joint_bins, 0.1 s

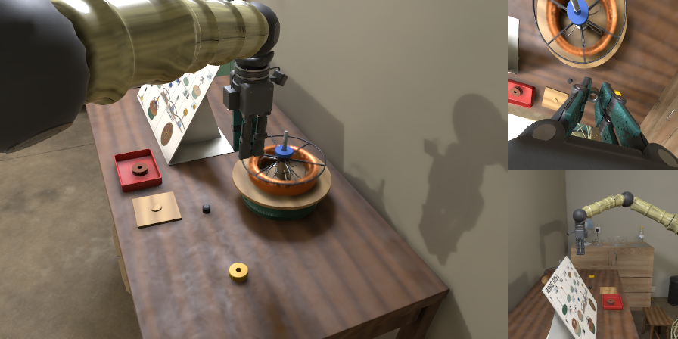R joints 126 35 41 78 -55 -74 -134, 876 -328 223, 0 0 -100, -36 -93 0, 17. Torso joints 583. Camera 360 -819 697, 59 54 -60, 70 -72 4

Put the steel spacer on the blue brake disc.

122 121 131 111 132 122 117 22 128
